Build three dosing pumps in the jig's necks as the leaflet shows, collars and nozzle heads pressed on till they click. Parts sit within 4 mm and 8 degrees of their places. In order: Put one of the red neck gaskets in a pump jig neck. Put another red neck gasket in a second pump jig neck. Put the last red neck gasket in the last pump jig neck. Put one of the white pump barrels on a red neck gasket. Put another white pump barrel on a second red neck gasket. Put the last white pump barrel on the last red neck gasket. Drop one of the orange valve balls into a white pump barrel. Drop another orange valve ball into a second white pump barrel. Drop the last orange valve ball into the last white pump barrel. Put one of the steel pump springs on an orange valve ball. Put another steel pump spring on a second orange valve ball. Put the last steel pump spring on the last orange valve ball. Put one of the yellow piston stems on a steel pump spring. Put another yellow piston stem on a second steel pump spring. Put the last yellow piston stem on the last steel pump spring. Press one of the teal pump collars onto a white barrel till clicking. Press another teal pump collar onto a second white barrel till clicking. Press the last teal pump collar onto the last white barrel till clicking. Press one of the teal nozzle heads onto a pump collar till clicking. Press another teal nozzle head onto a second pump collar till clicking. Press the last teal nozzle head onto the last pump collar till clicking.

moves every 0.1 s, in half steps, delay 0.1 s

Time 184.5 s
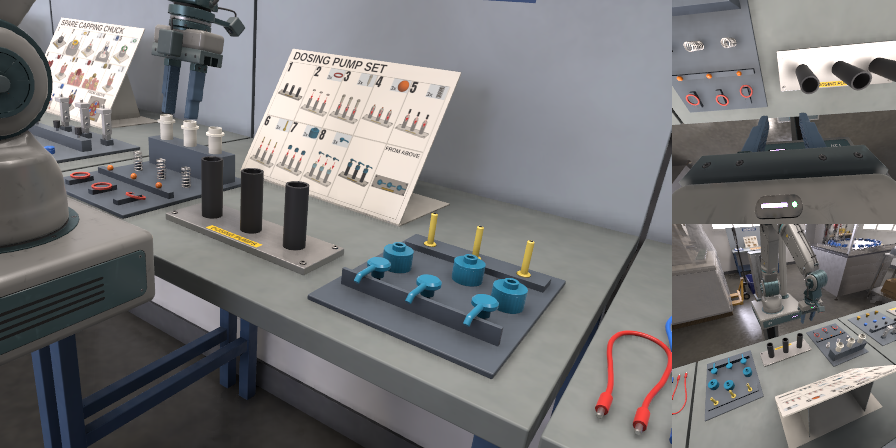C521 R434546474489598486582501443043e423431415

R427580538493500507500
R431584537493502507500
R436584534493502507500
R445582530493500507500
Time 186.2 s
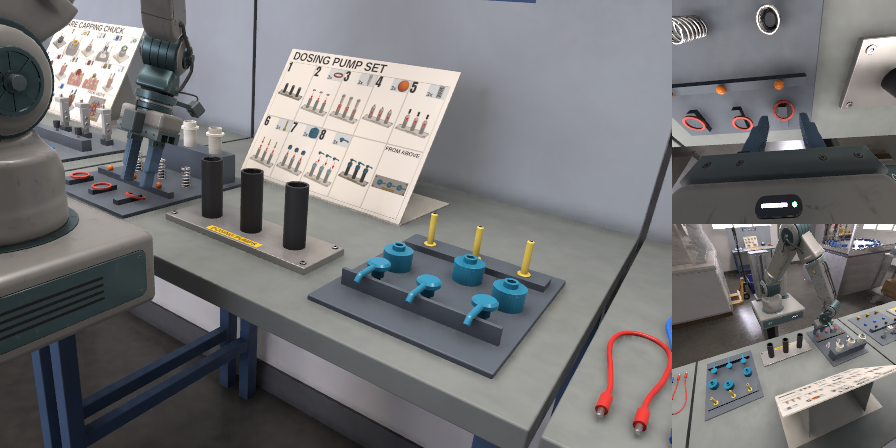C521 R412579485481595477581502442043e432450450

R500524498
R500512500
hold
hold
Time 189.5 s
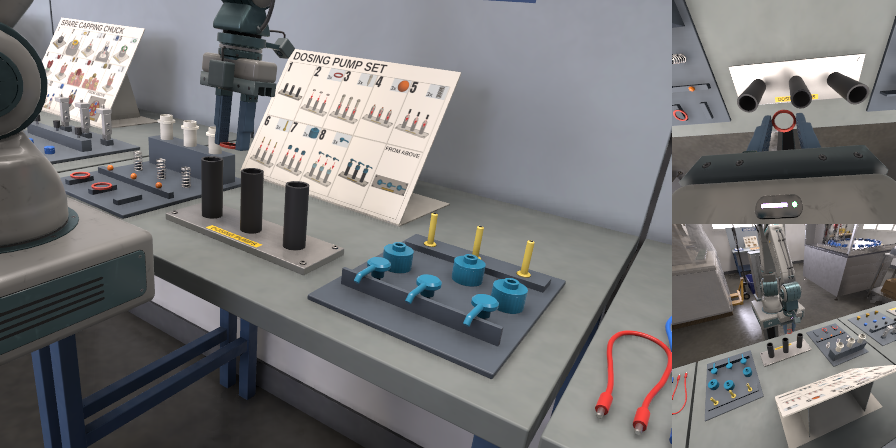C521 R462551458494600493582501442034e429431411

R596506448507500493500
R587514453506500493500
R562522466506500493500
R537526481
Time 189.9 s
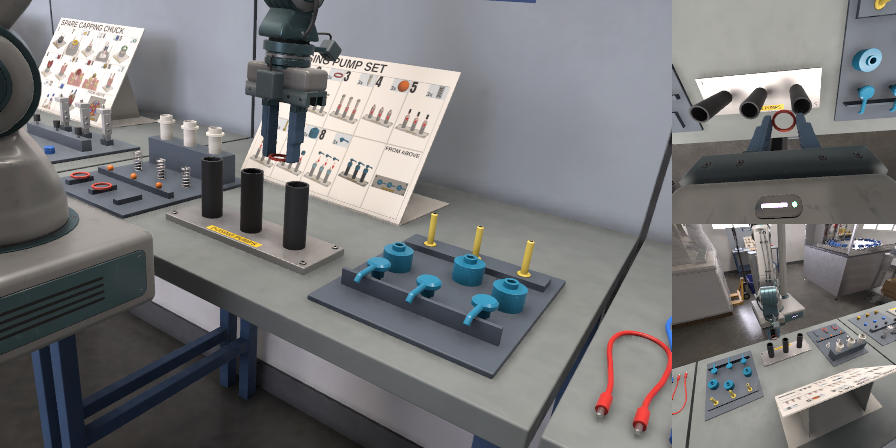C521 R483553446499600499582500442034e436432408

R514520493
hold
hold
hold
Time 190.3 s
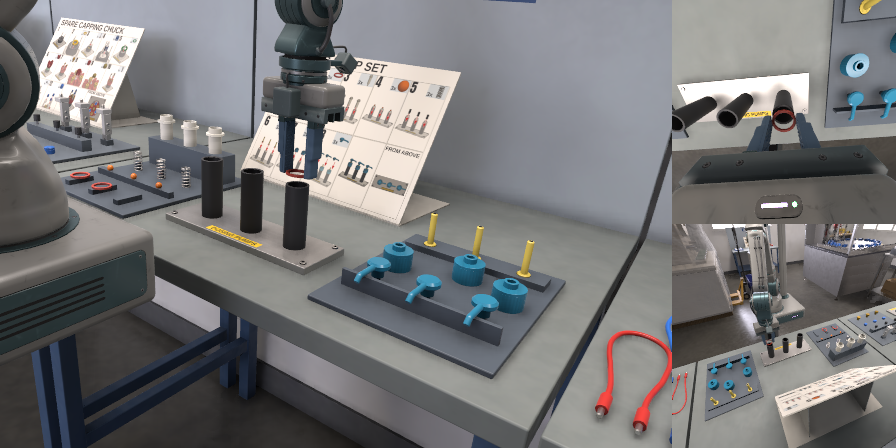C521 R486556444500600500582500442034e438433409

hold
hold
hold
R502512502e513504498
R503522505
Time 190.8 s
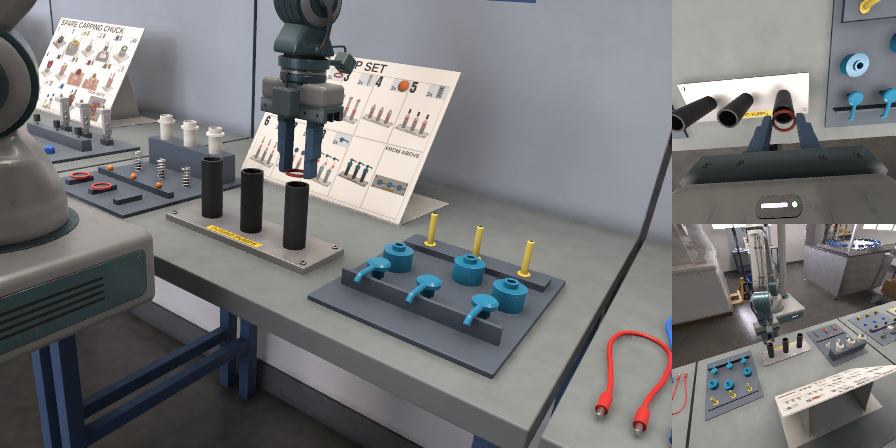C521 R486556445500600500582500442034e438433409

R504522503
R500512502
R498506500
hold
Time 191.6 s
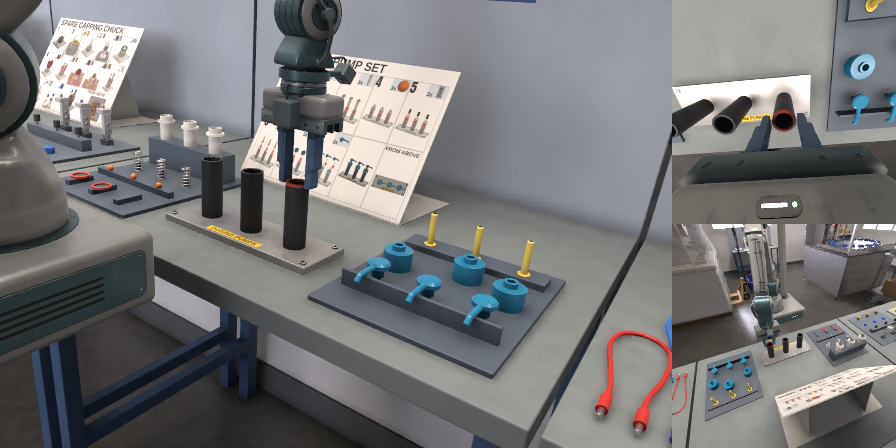C521 R486560445500600500582500442038e441435410

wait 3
R500476500500500500505
R495454503
R471452514
R441470531
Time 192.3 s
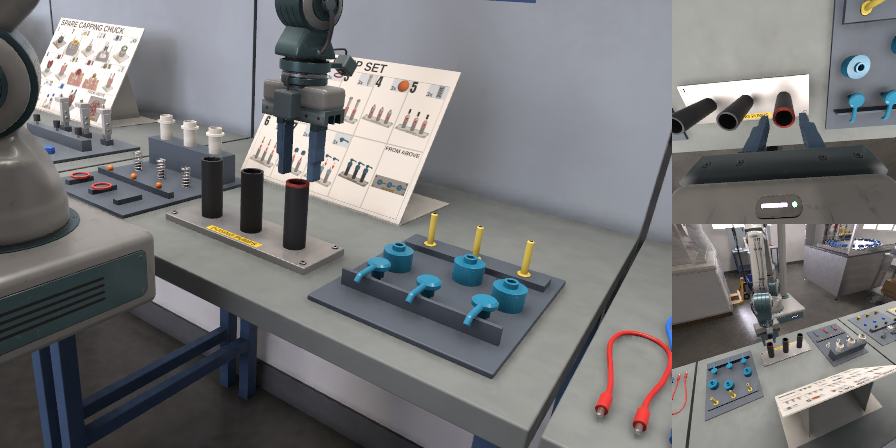C521 R486555445500600500582500442043e438433408

R415488544
R400500549
R395508552
R395512554
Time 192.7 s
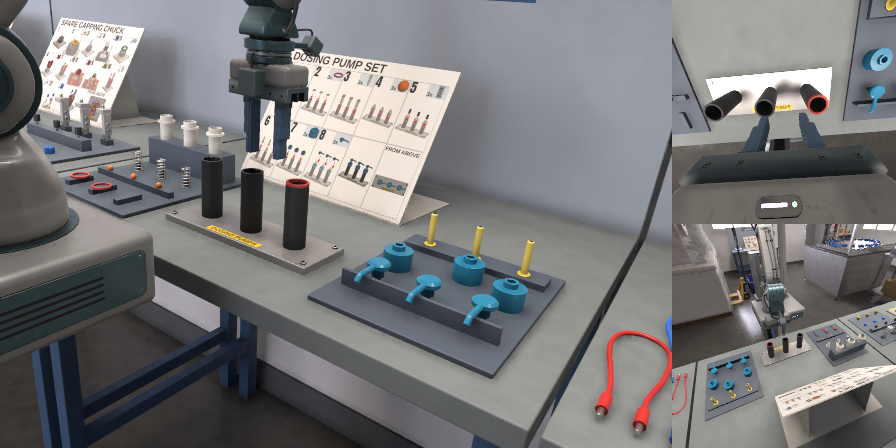C521 R468552454501600500582499442043e427430408

R395514552
R396516550
R397518552
R397520552
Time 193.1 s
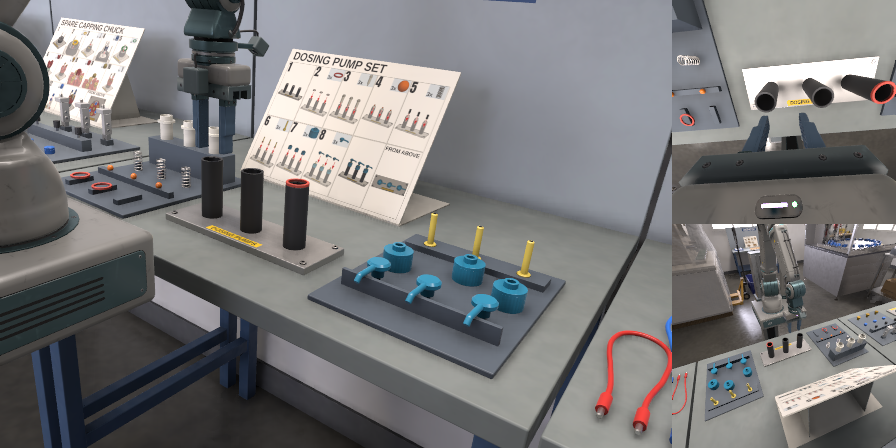C521 R449554464501600500582499442043e424430411

R399522553
R397524552
R398528550
R400530551
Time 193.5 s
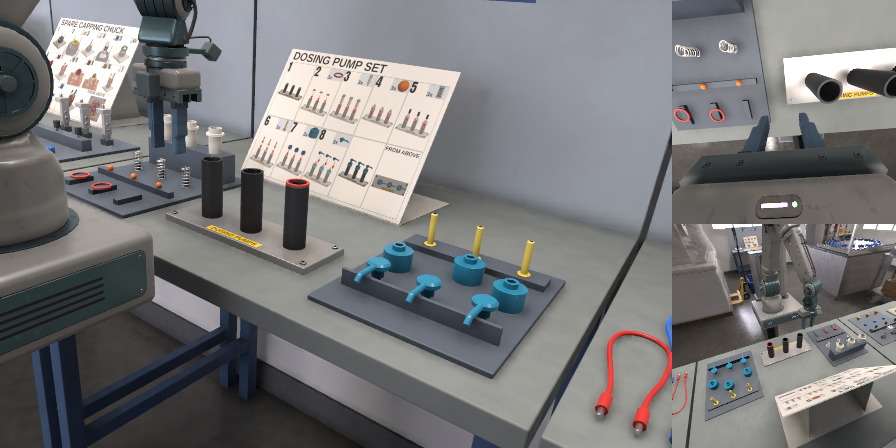C521 R425560476500600500582500442043e421433423

R402532551
R402536551
R406544548
R418548542
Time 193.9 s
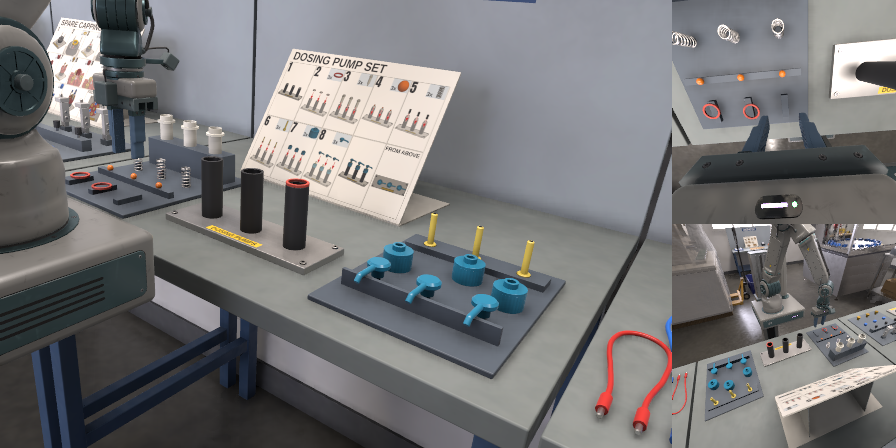C521 R407566485500600500582500442043e418437433

R443548527
R471540514
R491524504
R498508502
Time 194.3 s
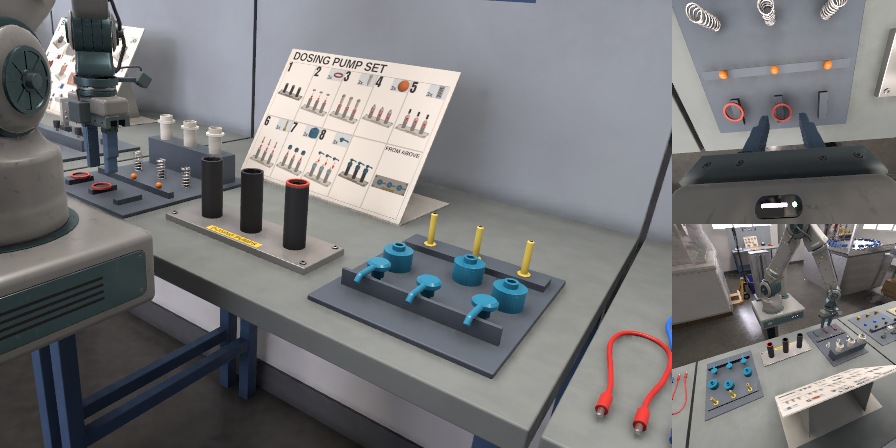C521 R395575491500600500582500442043e412443446

hold
hold
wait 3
R500512500
R500524498
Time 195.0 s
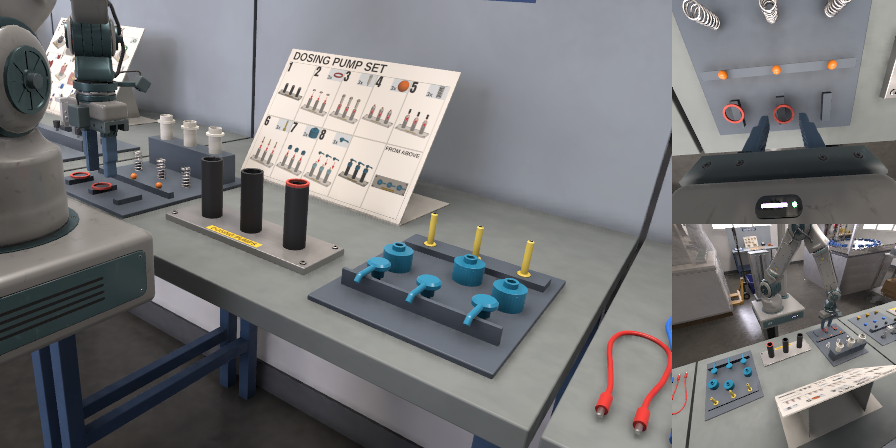C521 R395576491500600500582500442043e412444446

R500530498
R500524500
R498518500
R500510500
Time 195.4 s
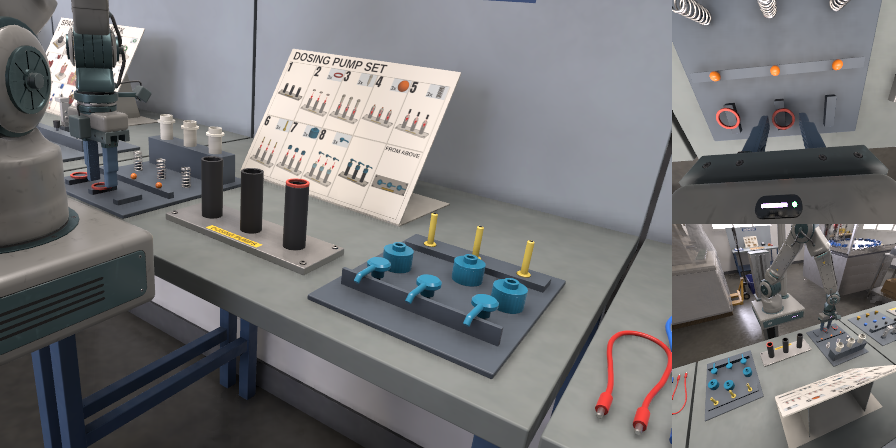C521 R395581491499600500582500442043e411447450

R500504500
hold
hold
hold
hold
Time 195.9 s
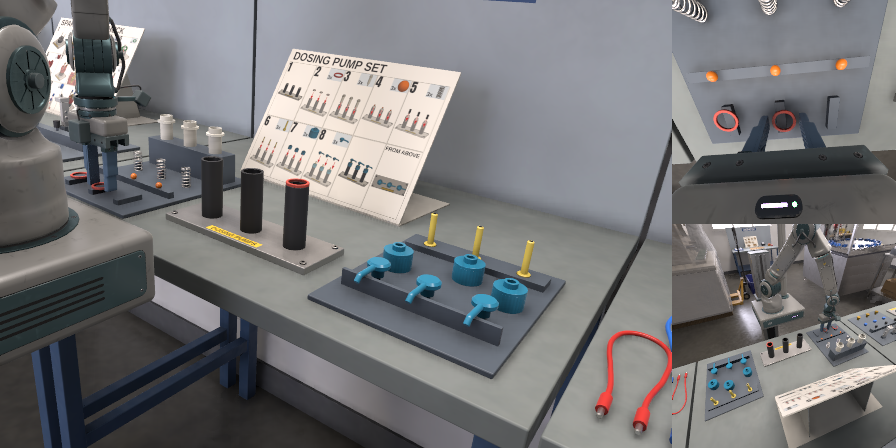C521 R394583491499600500582500442043e411447451

R500500500500500500497
hold
R500500500500500500497
hold
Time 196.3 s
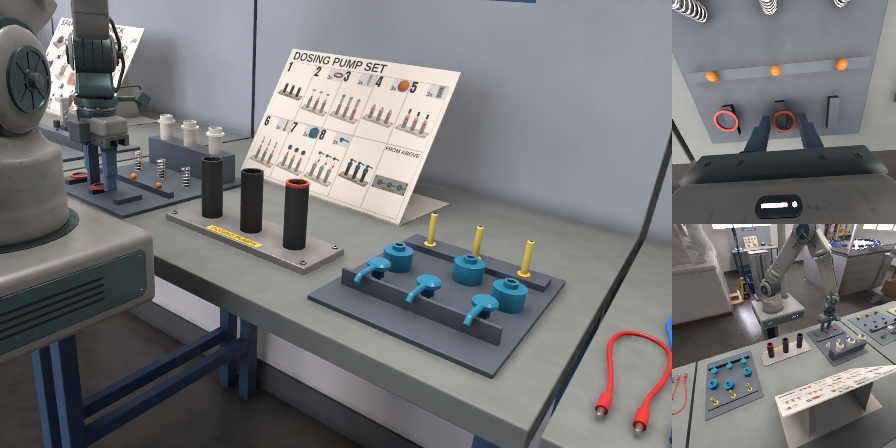C521 R394583491499600500582500442037e411447451

R502500498500500500497
Re506500501
R500500500500500500497
hold
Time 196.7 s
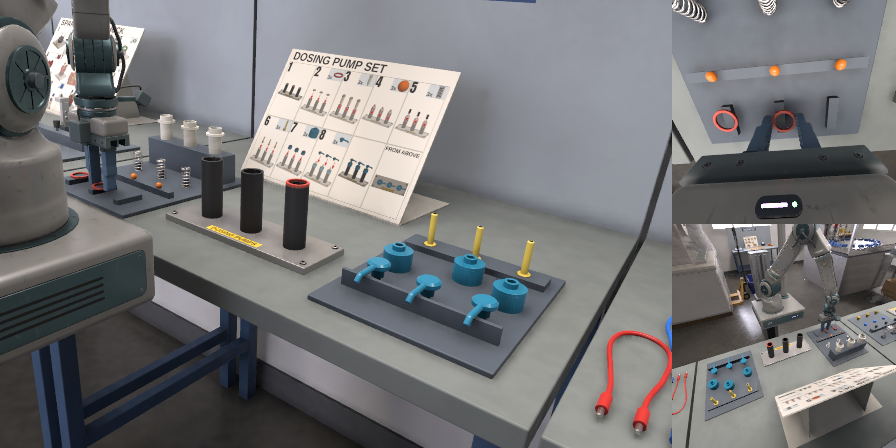C521 R395583491500600500582500442034e411447451

hold
R500500500500500500496
R500500500500500500508
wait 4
R505476497
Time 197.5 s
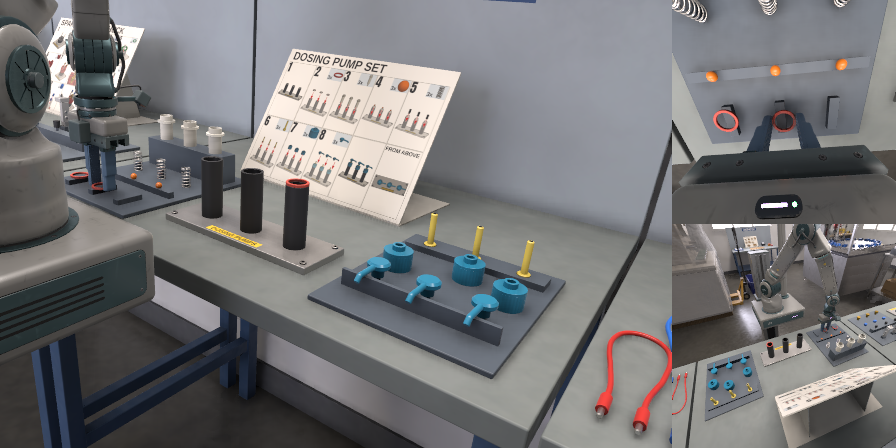C521 R394583491500600500582500442034e411447451

R514450493
R540432482
R568432469
R588438461
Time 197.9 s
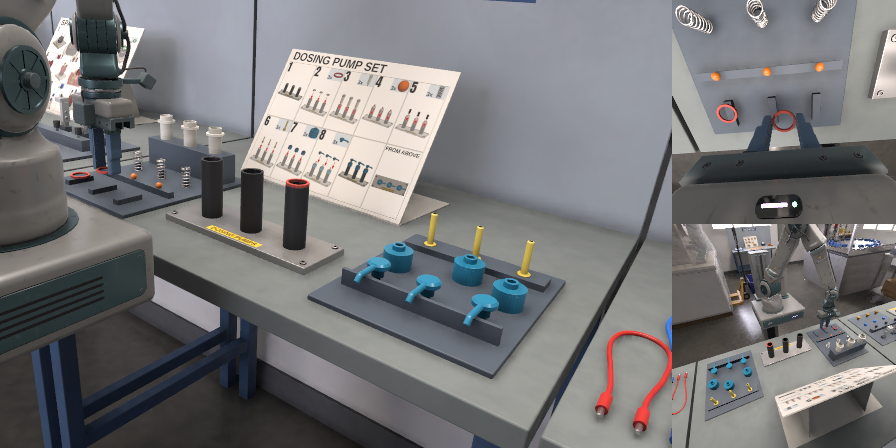C521 R400573489500600500582500442034e414442444

R595444456
R597450457
R597456457
R599462455
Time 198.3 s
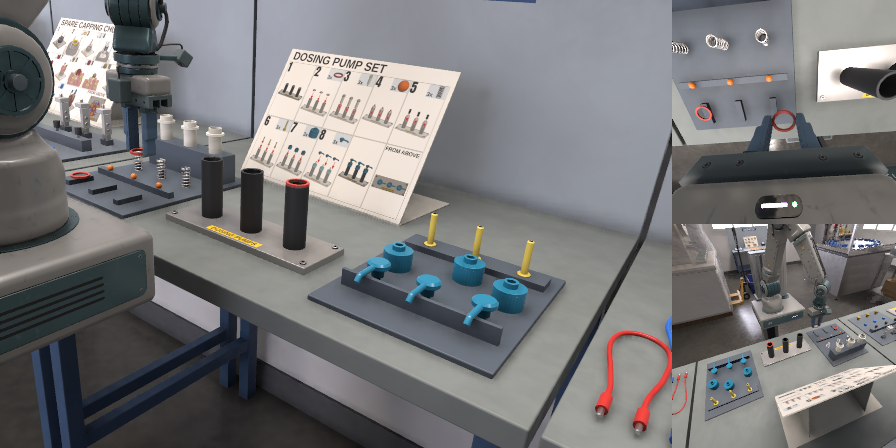C521 R419562480500600500582501442034e421434427

R601464453
R604466452
R604470452
R603476454
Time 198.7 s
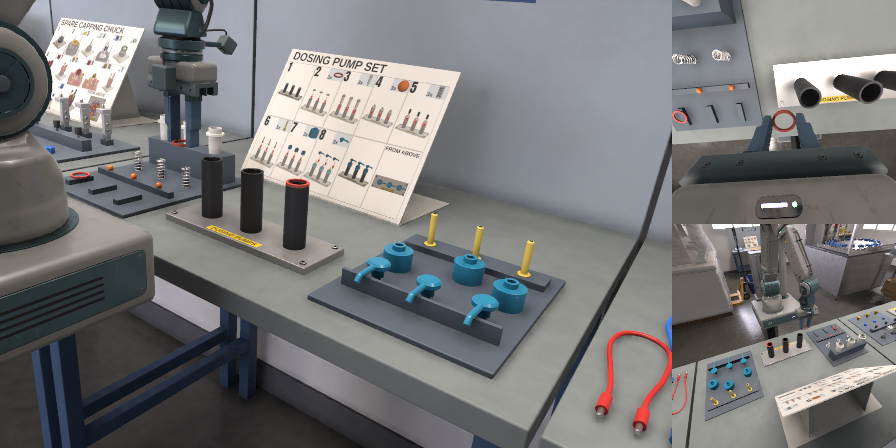C521 R440554471500600500582500442034e423431415

R603482454
R601492453
R594504458
R567520471
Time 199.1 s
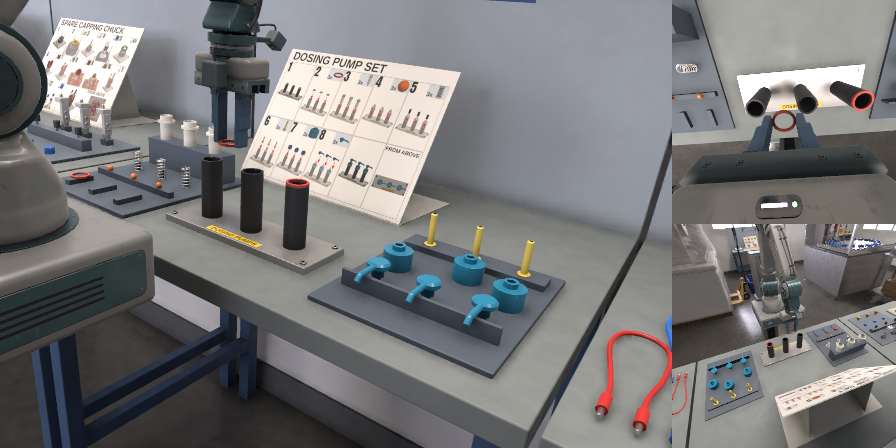C521 R461551461500600500582500442034e426430410

R536530483
R513522495
hold
hold
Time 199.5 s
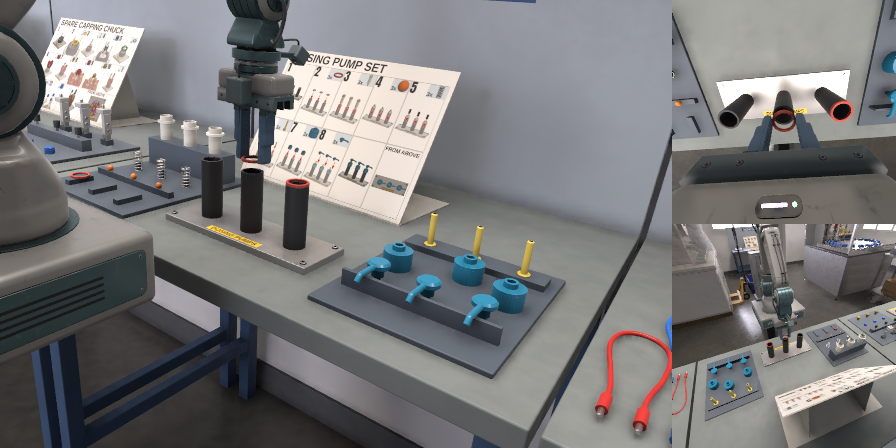C521 R468556458500600500582500442034e432432412

R498500500
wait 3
R500514500
R500526500
R500524500
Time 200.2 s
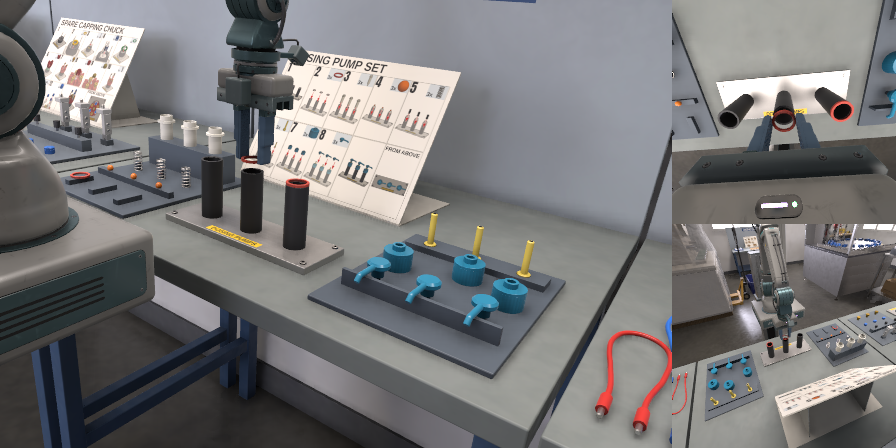C521 R468557458500600500582500442034e432432412

R500512500502500500500
R498504498
hold
hold
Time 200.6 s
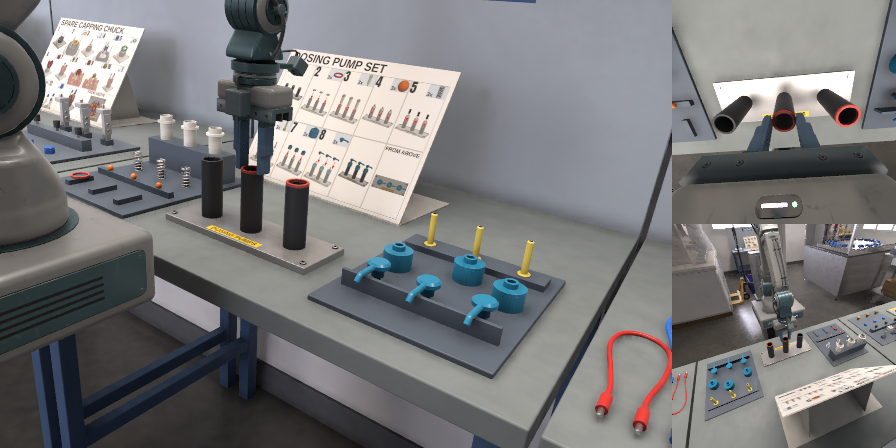C521 R468560458500600501582500442034e434433413

R500502500500500500510
R500502500500500500503
hold
hold
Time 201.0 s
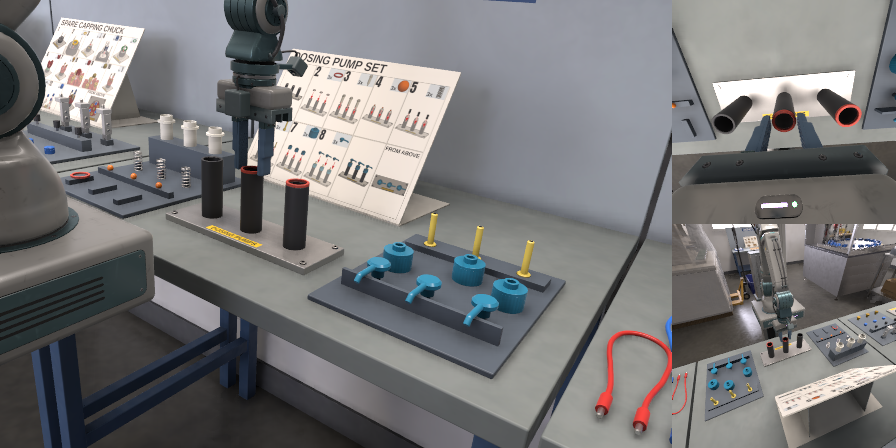C521 R468560458500600501582500442037e434433414

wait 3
R500476500500500500506
R495456503
R472456515
R443474527
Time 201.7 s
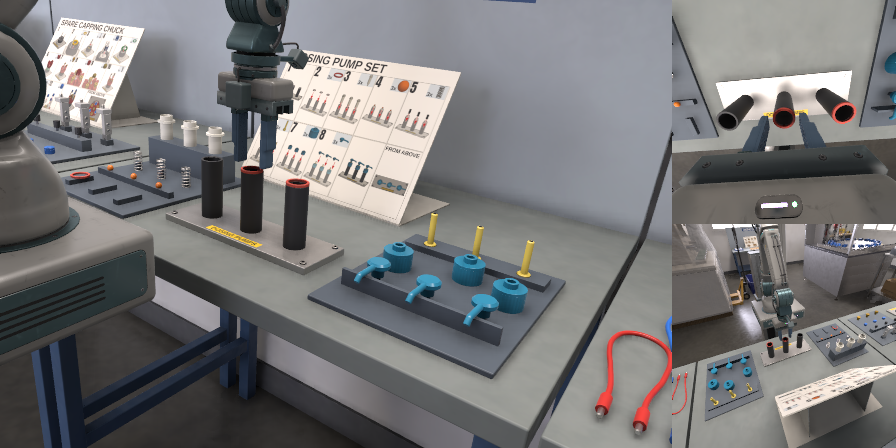C521 R467556458500600501582500442043e431431411

R420490543
R406502550
R401510553
R399516553
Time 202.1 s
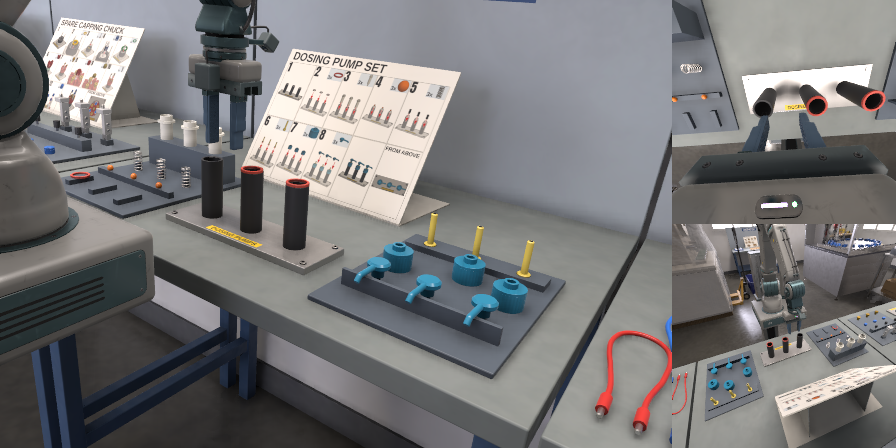C521 R453553466500600501582500442043e425430412

R399518553e497508534
R399520553e498512540
R401522553
R401524553
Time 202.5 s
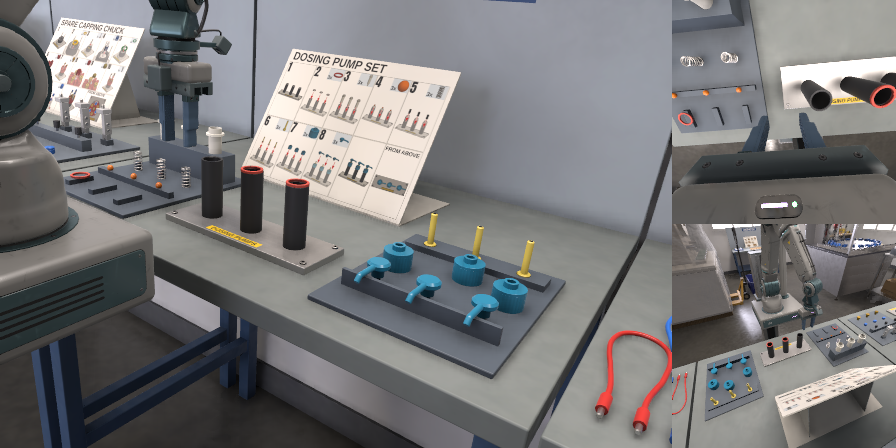C521 R430557478500600500582500442043e423432421

R401524553
R404526552
R402528551
R402528551
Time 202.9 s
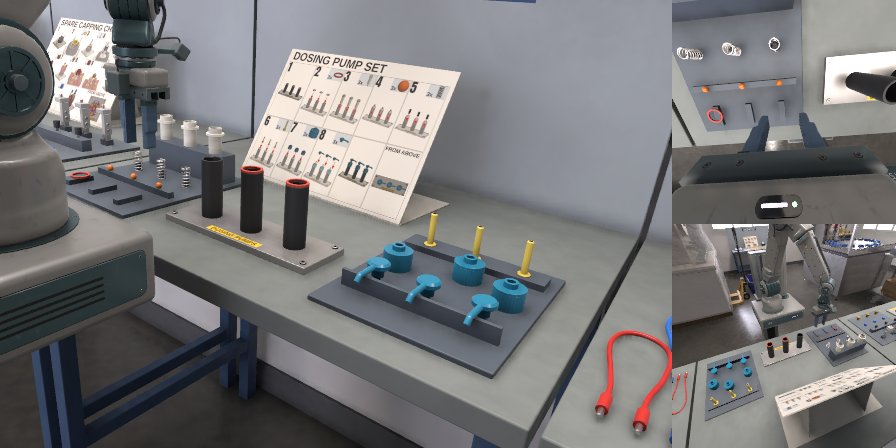C521 R412561487500600501582500442043e420436431

R404530552
R406534550
R410538549
R417540544
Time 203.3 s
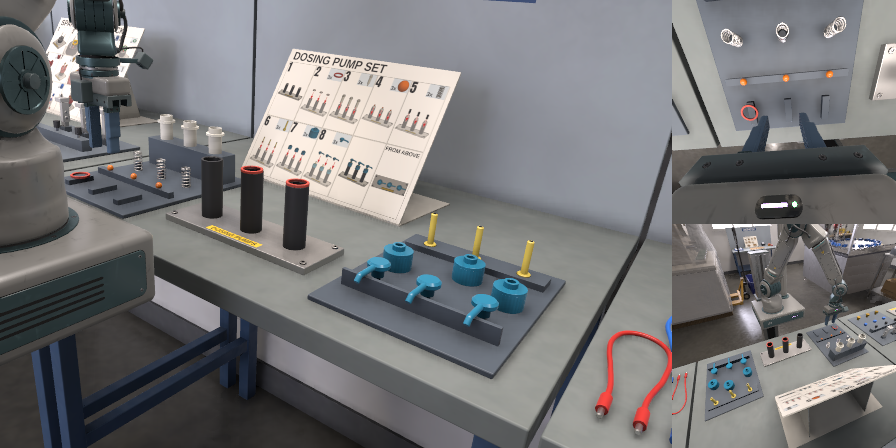C521 R392568498500600500582500442043e413442444

R441538531
R466534517
R486520507
R498508502
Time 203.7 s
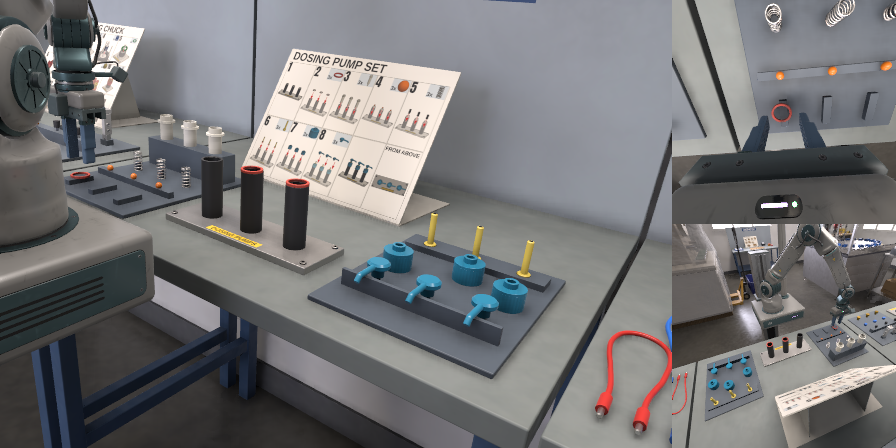C521 R379575505500600500582501442043e406450454

hold
hold
hold
hold
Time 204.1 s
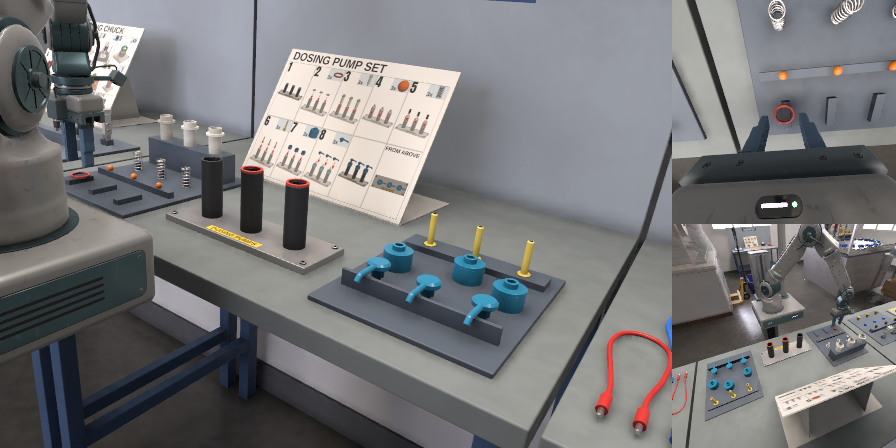C521 R379576505499600501582501442043e405450455

hold
R500512498500502500500
R500524498
R498528498
R500524498
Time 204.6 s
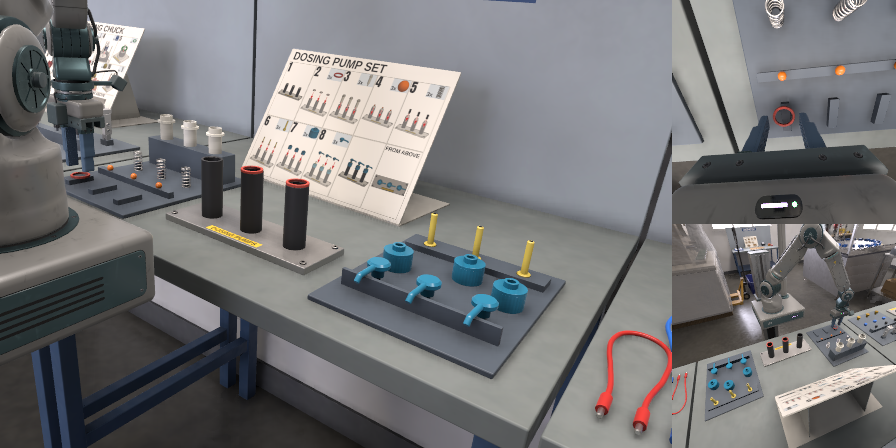C521 R379579505499600501581501442043e405451456

R500516498
R500510500
hold
hold
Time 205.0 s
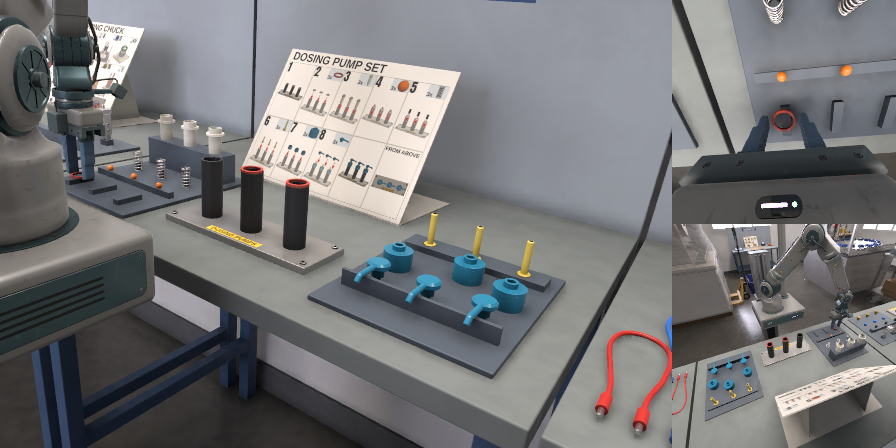C521 R379583505499600501581501442043e404453458

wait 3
R500500500498500500497
R500500500498500500496
hold
R500500500502500500497
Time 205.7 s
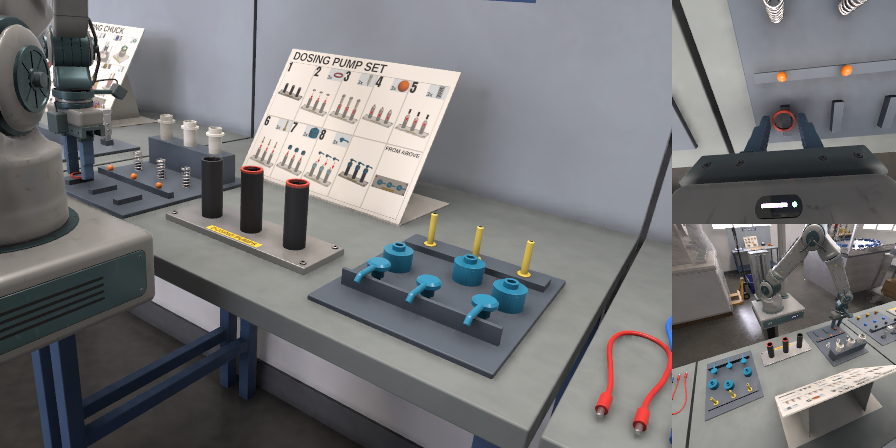C521 R379583505500600500581500442039e404454458

hold
R500500498500500500497
hold
hold
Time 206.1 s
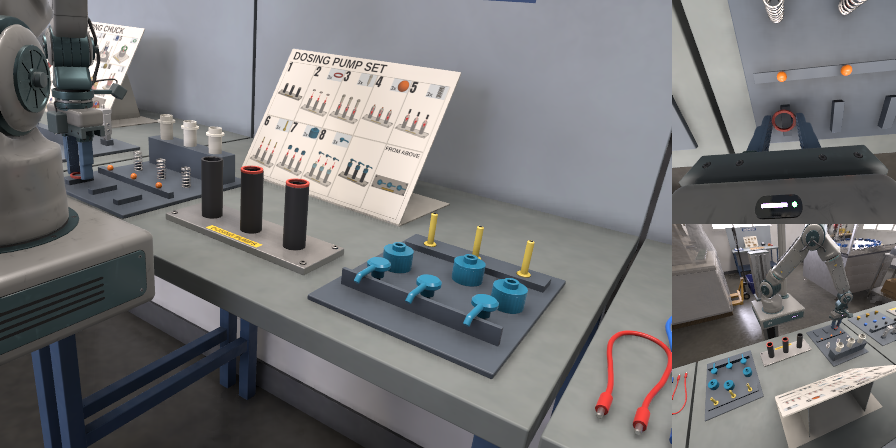C521 R379583505500600500581501442034e404453458

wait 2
R504476499
R511452494
R537436481
R564436468
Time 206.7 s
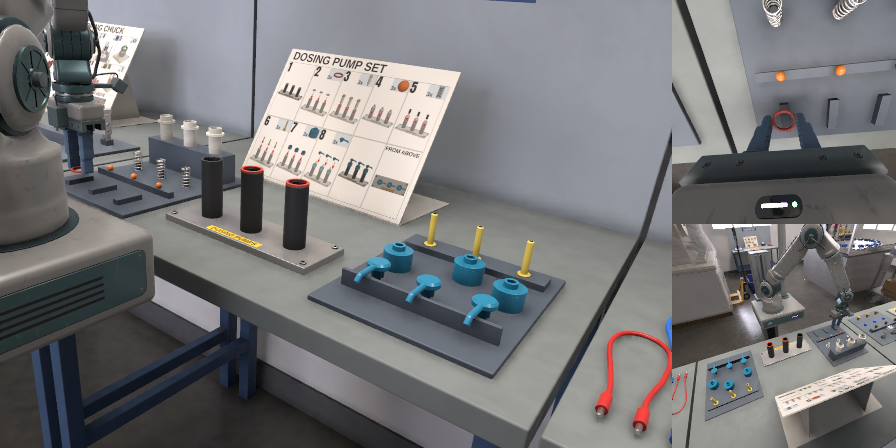C521 R380577504500600500581501442034e407448453

R583440462
R590448457
R593456454e548464434
R595460454
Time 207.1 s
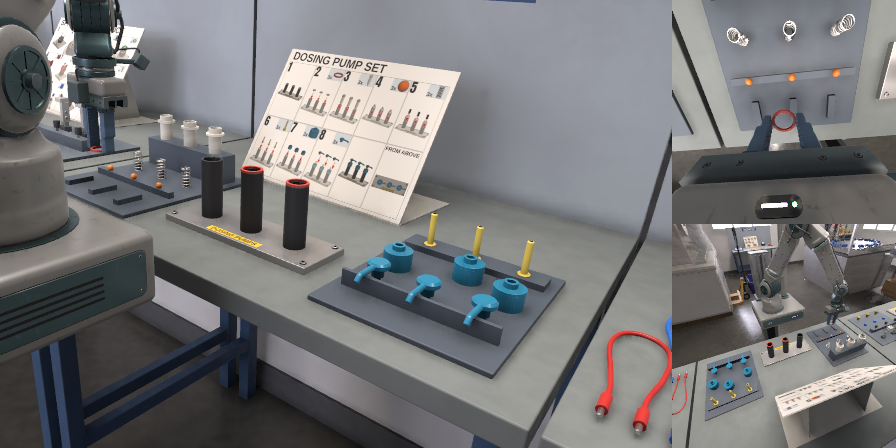C521 R395566497500600501581501442034e414441442

R598464453
R598468453
R598470453
R599472453
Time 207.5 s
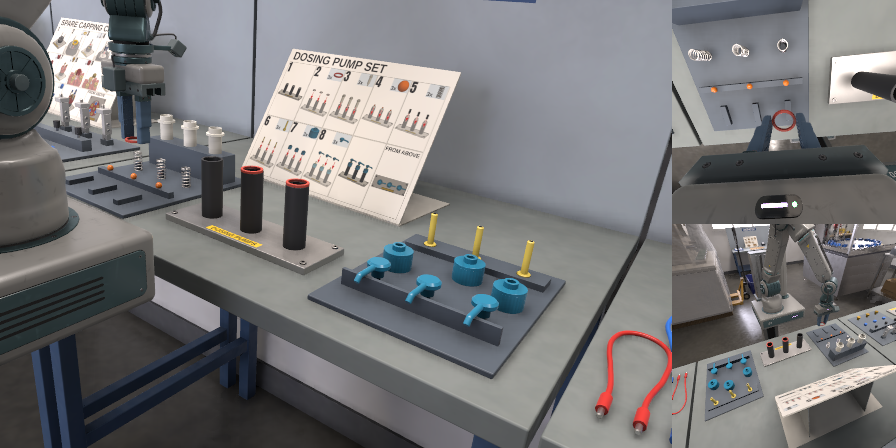C521 R414559487500600501581501442034e421435428

R599476453
R599480453
R595488454
R588496457
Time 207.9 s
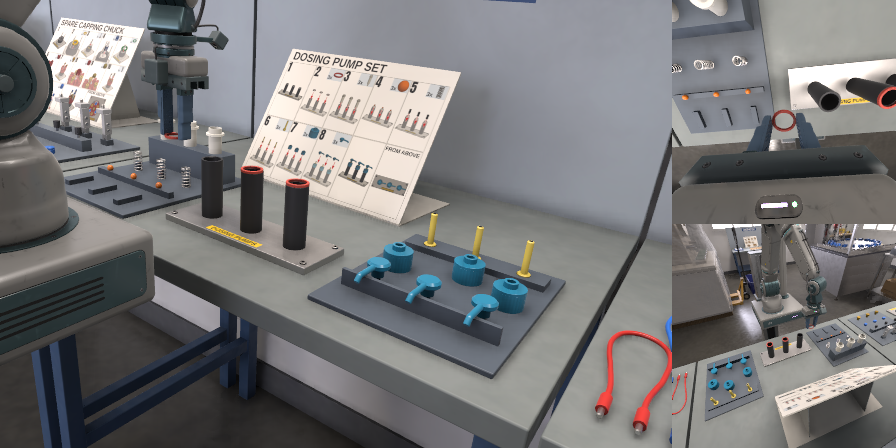C521 R435553478500600501581500442034e423431417

R566510469
R539520481
R516516493
R504506499
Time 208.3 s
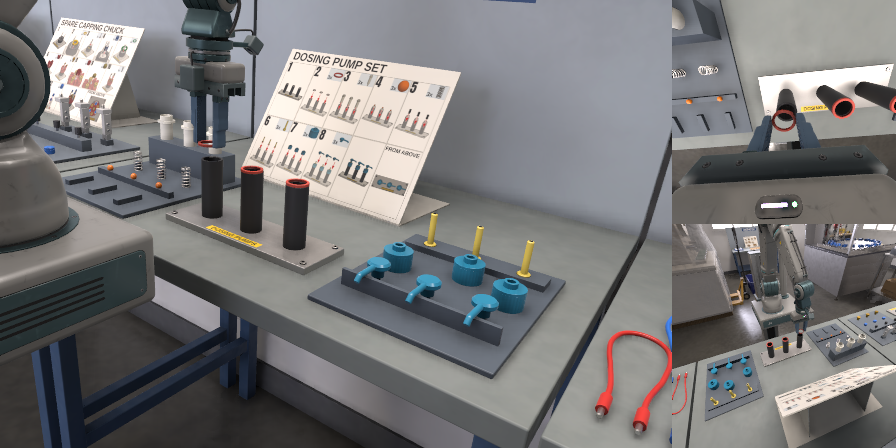C521 R449555471500600500581500442034e427431415

hold
hold
hold
hold
hold
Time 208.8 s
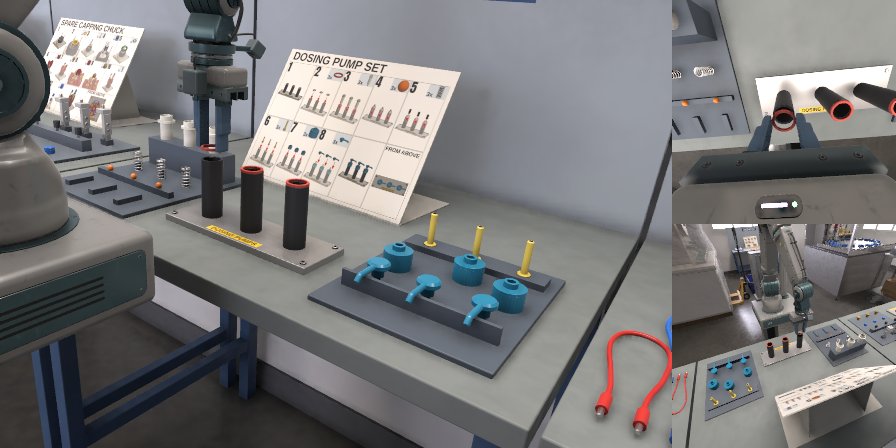C521 R449556471500600500581500442034e427432416

R500514500500498502500
R500526500
R502526500
R500514502
R500504500
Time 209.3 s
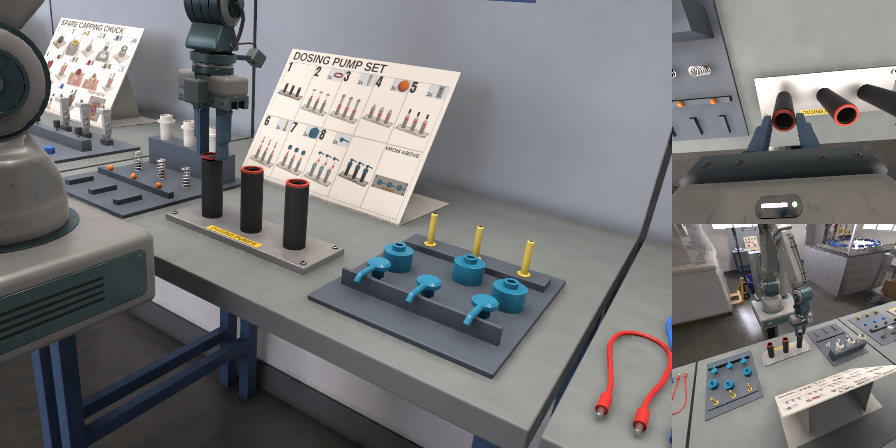C521 R449559471499600500582501442034e430433418

hold
hold
R500502500500500500503
hold
R500500500
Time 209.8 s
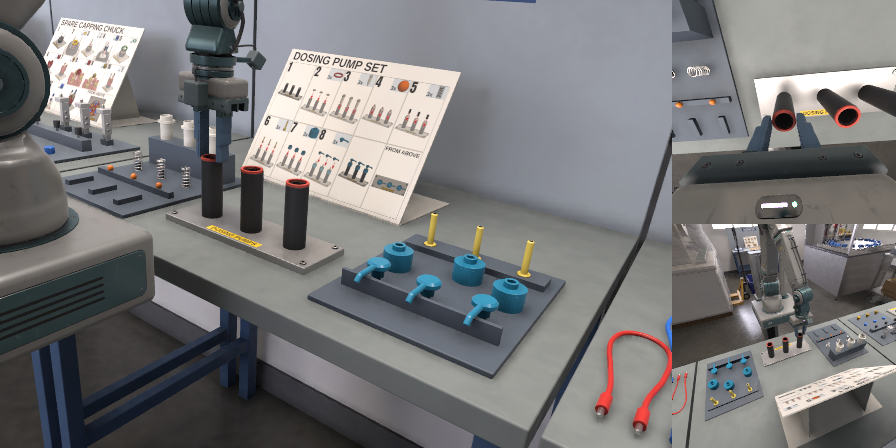C521 R449560471499600500582501442037e430433419

hold
hold
hold
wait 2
R500476500500500500503
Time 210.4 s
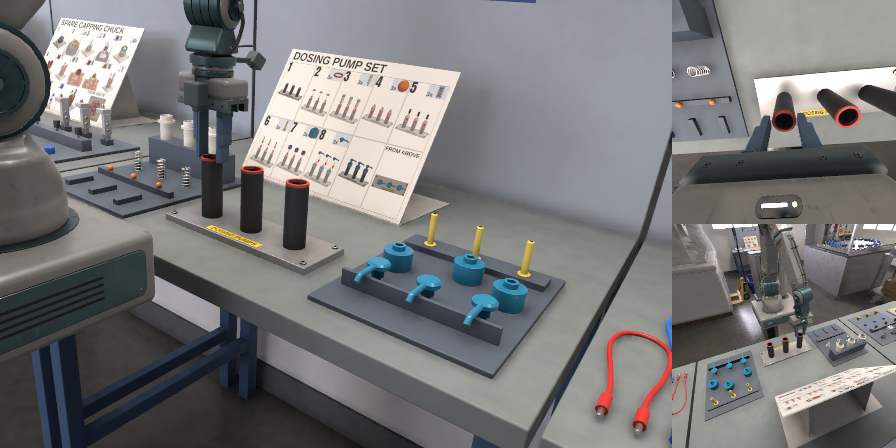C521 R449560471499600500582501442037e430433419

R499454504500498500500
R494444527500494500500
R488452557500490502500
R484464587500488502500
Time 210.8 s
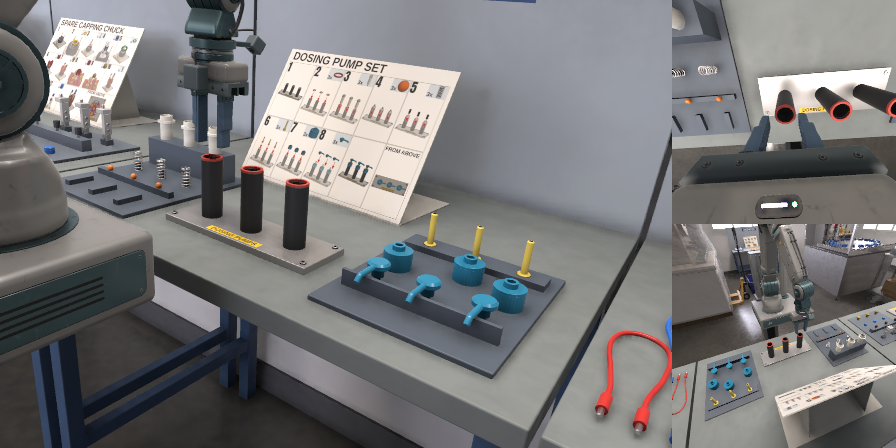C521 R449553473499600500583500444040e427431415

R481476600500486500500
R480486608500486498500
R479492610500486500500
R479498610500486500500
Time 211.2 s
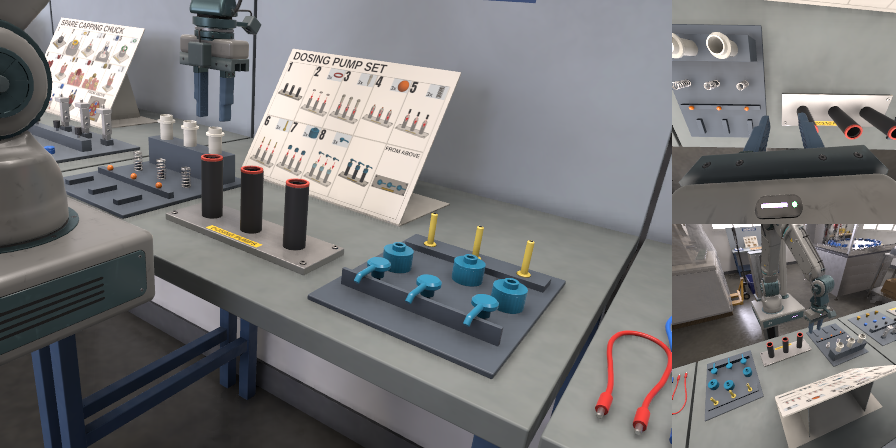C521 R445547492499600500588500452040e430435424

R480504608500486500500
R479514604502486498500
R481522594502486498500
R486528567502490500500
